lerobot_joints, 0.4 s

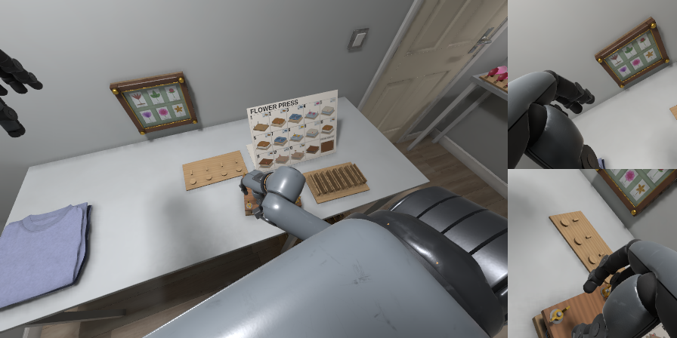R joints -25 30 -30 139 -2 -67 24, 376 -170 176, 0 -1 -100, 97 23 0, 23, tips 17 20 124, 26 74 125, 6 44 75, -13 40 66. L joints 67 74 -29 132 78 -101 67, 497 162 578, 0 0 -100, -100 0 0, 96, tips 17 13 122, 29 -106 123, 6 -107 125, -18 -107 121. Torso joints 813. Base. Head -28 55. Camera 113 -34 757, 51 -27 -82, -47 -88 0
{"right_j1.pos": -24.9, "right_j2.pos": 30.0, "right_j3.pos": -29.5, "right_j4.pos": 138.8, "right_j5.pos": -1.8, "right_j6.pos": -67.5, "right_j7.pos": 23.6, "right_grip.pos": 23, "right_thumb_x.pos": 16.6, "right_thumb_y.pos": 19.5, "right_thumb_z.pos": 123.7, "right_index_x.pos": 26.0, "right_index_y.pos": 73.6, "right_index_z.pos": 125.0, "right_middle_x.pos": 5.6, "right_middle_y.pos": 43.5, "right_middle_z.pos": 74.9, "right_ring_x.pos": -13.1, "right_ring_y.pos": 40.5, "right_ring_z.pos": 66.3, "left_j1.pos": 67.5, "left_j2.pos": 73.6, "left_j3.pos": -29.0, "left_j4.pos": 131.8, "left_j5.pos": 78.4, "left_j6.pos": -100.9, "left_j7.pos": 67.5, "left_grip.pos": 100, "left_thumb_x.pos": 16.9, "left_thumb_y.pos": 12.7, "left_thumb_z.pos": 122.0, "left_index_x.pos": 29.1, "left_index_y.pos": -106.0, "left_index_z.pos": 123.5, "left_middle_x.pos": 5.6, "left_middle_y.pos": -106.9, "left_middle_z.pos": 124.6, "left_ring_x.pos": -18.0, "left_ring_y.pos": -107.0, "left_ring_z.pos": 121.0, "t1.pos": 813.4, "forward.pos": 0.0, "left.pos": 0.0, "turn_left.pos": 0.0, "pan.pos": -28.0, "tilt.pos": 55.1}

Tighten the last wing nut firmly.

{"right_j1.pos": -32.1, "right_j2.pos": 15.1, "right_j3.pos": -27.4, "right_j4.pos": 143.6, "right_j5.pos": -5.9, "right_j6.pos": -72.2, "right_j7.pos": 8.6, "right_grip.pos": 30, "right_thumb_x.pos": 16.8, "right_thumb_y.pos": 13.6, "right_thumb_z.pos": 123.7, "right_index_x.pos": 26.4, "right_index_y.pos": 79.4, "right_index_z.pos": 125.0, "right_middle_x.pos": 5.6, "right_middle_y.pos": 43.5, "right_middle_z.pos": 75.0, "right_ring_x.pos": -13.2, "right_ring_y.pos": 40.5, "right_ring_z.pos": 65.5, "left_j1.pos": 67.1, "left_j2.pos": 74.0, "left_j3.pos": -28.5, "left_j4.pos": 131.9, "left_j5.pos": 78.7, "left_j6.pos": -100.7, "left_j7.pos": 67.3, "left_grip.pos": 100, "left_thumb_x.pos": 16.8, "left_thumb_y.pos": 12.6, "left_thumb_z.pos": 122.0, "left_index_x.pos": 29.1, "left_index_y.pos": -106.0, "left_index_z.pos": 123.5, "left_middle_x.pos": 5.6, "left_middle_y.pos": -106.9, "left_middle_z.pos": 124.6, "left_ring_x.pos": -18.0, "left_ring_y.pos": -107.0, "left_ring_z.pos": 121.0, "t1.pos": 812.9, "forward.pos": 0.0, "left.pos": 0.0, "turn_left.pos": 0.0, "pan.pos": -28.2, "tilt.pos": 55.1}
